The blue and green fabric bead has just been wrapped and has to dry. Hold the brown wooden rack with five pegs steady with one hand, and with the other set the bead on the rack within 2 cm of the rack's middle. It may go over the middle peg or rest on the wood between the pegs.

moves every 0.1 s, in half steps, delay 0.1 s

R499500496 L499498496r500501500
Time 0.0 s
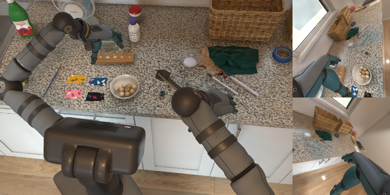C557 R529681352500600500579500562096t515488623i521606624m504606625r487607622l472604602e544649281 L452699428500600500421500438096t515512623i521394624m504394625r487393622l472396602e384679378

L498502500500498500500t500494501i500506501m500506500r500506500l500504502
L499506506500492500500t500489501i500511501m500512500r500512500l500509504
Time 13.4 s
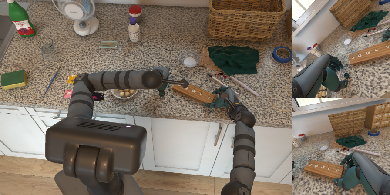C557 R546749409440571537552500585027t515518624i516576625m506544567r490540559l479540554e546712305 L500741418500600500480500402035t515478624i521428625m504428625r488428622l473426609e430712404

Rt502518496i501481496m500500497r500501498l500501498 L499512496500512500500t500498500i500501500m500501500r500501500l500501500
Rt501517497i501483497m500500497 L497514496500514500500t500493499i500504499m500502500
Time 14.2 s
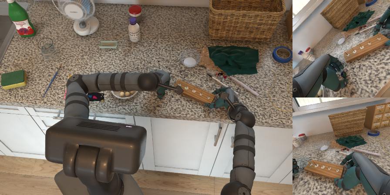C557 R546749409440571537552500585028t515517624i515576625m506545563r490542557l478541551e546712305 L500748418500600500465500406026t515474625i521432626m504432626r488432622l472430609e425713403

Rr500502499 Lt500494500i500506500m500505500r500505500l500505500
L500500498t500497500i500504500m500505500r500503500l500503500
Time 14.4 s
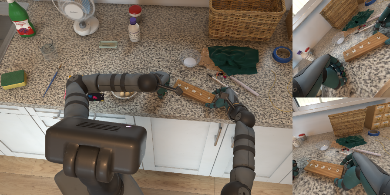C557 R546749409440571537552500585028t515517624i515576625m506545563r490542556l478541551e546712305 L500748418500600500465500406020t515470625i521436626m504435625r488435622l472433609e424713402

Lt500496499i500502499m500501499
Lt501490497i500505498m500502499r500505500l500505500
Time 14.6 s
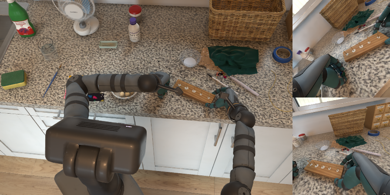C557 R546749409440571537552500585028t515517624i515576625m506545563r490543556l478541551e546712305 L500748418500600500465500406017t515469625i521438626m504437626r488437622l472435609e424713402

Lt501485495i499507497m500502498
Li499508498m500504499
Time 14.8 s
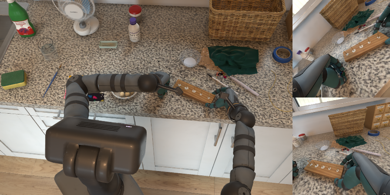C557 R546749409440571537552500585028t515517624i515576625m506545563r490543556l478541551e546712305 L500748418500600500465500406015t515467624i521438625m504437625r488441622l472439609e424713402

Rt502521496i502479496 L499496496t501486495i499509497
L499484496t501487496m500505499
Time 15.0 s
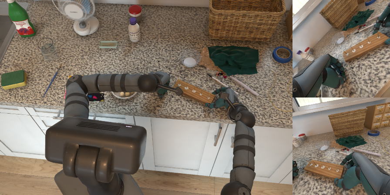C557 R546749409440571537552500585028t515517624i515576625m506545563r490543556l478541551e546712305 L500748418500600500465500406013t515466623i521438625m504437625r488442622l472440609e424713403

L500466498i500510497r500501500
L500446498t501491497i500508498
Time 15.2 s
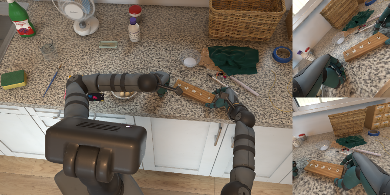C557 R546749409440571537552500585028t515517624i515576626m506545563r490543556l478541551e546712305 L500746418500600500465500406013t515465623i521438625m504437625r488442622l472440609e425712403

L499438496t501493498i500506498m501503498
Rt502520496i502480496 L499448496t501494499i499505499m501503499
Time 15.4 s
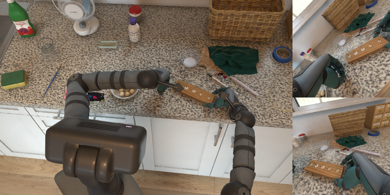C557 R546749409440571537552500585028t515517624i515576626m506545563r490543556l478541551e546712305 L500740418500600500465500406013t515466623i521438625m504437625r488442622l472440609e427710404

L501464496
L500482498m500502499
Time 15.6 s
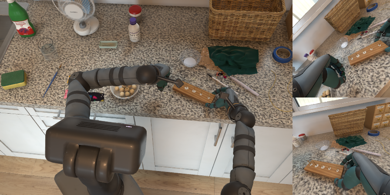C557 R546749409440571537552500585028t515517624i515576626m506545563r490543556l478541551e546712305 L500734418500600500465500406014t515467624i521438625m504437625r488442622l472440609e428709404

Lt500494498i500504499
Lt500495498i500503499
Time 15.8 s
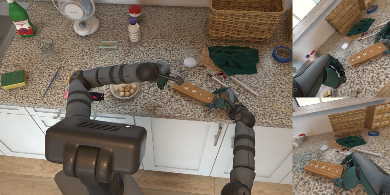C557 R546749409440571537552500585028t515517624i515576626m506545563r490543556l478541551e546712305 L500733418500600500465500406014t515467624i521438625m504437625r488442622l472440609e428709404

L499500496t500496499m500501500
L503500495
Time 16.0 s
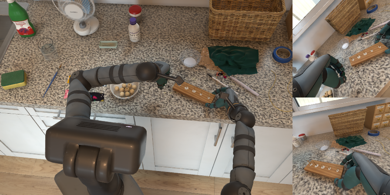C557 R546749409440571537552500585028t515517624i515576626m506545563r490543556l478541551e546712305 L500734418500600500465500406015t515467624i521438625m504437625r488442622l472440609e428709404

L514498497500502500500t500494499i500504499
L528498498500504500500m500502499
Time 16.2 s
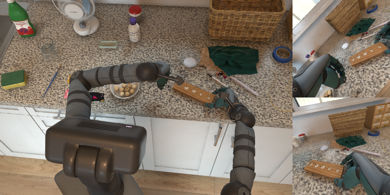C557 R546749409440571537552500585028t515517624i515576626m506545563r490543556l478541551e546712305 L500734418500600500465500406015t515468624i521438625m504437625r488442622l472440609e430709404

L550498496500508500500m500503499r500501500l500502500
L569498498502512500500
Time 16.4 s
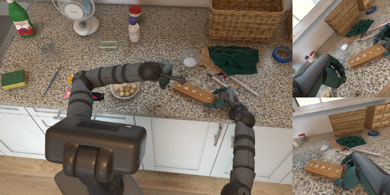C557 R546749409440571537552500585028t515517624i515576626m506545563r490543556l478541551e546712305 L504734418500600499463499407015t515467624i521438625m504437625r488442622l472440609e435710404

L582498500502514500500t501495498
L586498499500514500500
